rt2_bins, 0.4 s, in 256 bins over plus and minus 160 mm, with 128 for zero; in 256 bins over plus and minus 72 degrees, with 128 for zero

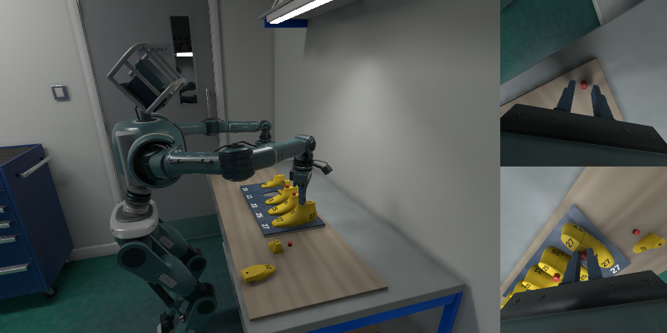R 517 -331 111, 0 0 -100, -63 -78 0, 13. L 631 302 37, 0 0 -100, 70 -71 0, 31. Base. Camera 69 -1115 579, 29 89 -35, 95 -32 -4

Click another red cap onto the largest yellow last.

0 128 128 128 128 128 128 255 128 128 120 128 128 128 184 128 128 128
